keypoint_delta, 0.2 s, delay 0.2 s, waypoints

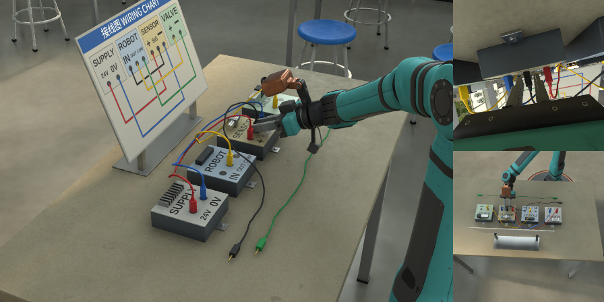R 89 768 1314, -83 41 37, -41 -1 -91, 22. Camera 835, 0 54 84, 100 -1 0

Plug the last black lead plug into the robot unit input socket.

R520470490500500500500500500
